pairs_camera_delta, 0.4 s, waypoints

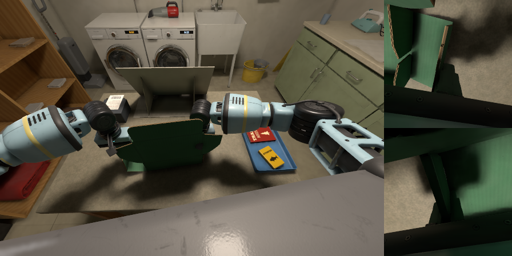R 31 79 645, 0 62 78, -99 12 -10, 9. L -280 93 586, -2 62 78, -99 12 -12, 0. Base. Head -10 52. Camera 577, 0 -62 -78

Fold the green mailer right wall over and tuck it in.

R: position x=-1 y=+3 z=+2 rotation rx=-0.1 ry=-0.1 rz=+0.1 grip=-1 | L: position x=-2 y=-3 z=-5 rotation rx=+0.0 ry=+0.2 rz=-0.1 | base forward=+0 left=+0 turn_left=+0.0 | head pan=+0.1 tilt=+0.0
